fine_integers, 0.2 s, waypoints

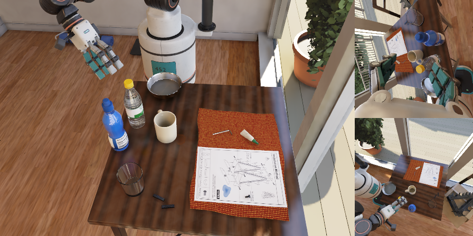R 588 -61 287, 27 56 -78, -44 -65 -62, 96. Camera 1258 295 853, -65 -14 -75, -16 99 -5
58815,-6112,28650,-23802,6890,-1417,9578

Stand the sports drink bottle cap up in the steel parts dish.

61659,-6902,27414,-25985,4031,-2434,9578
